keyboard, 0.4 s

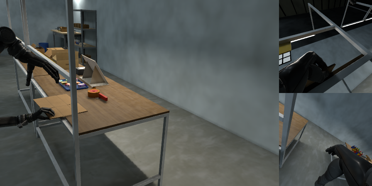R -407 287 930, 9 100 3, 94 -9 34, 96, tips 15 -12 123, 21 106 124, 4 106 125, -13 107 122, -28 104 102. L -588 703 1444, 95 30 5, -30 96 0, 3, tips 13 -39 124, 16 -57 125, 3 -58 124, -13 -57 121, -27 -55 109. Base. Camera 1491, 2 32 95, 100 -5 0

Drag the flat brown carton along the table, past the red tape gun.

R> d2 f1 s1 L> d1 s1 x3 B 38 -101 0.1
